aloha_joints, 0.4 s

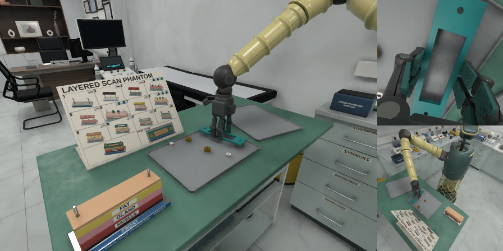R joints 135 41 26 113 -67 -52 54, 679 -298 39, 1 0 -100, -13 -99 0, 55. Torso joints 627. Camera 404 385 431, 48 -75 -44, -85 -53 -2
[2.350, 0.709, 0.449, 1.980, -1.176, -0.901, 0.939, 0.49, 0.627]

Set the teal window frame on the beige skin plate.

[2.346, 0.623, 0.593, 1.989, -1.113, -0.972, 0.774, 0.39, 0.626]
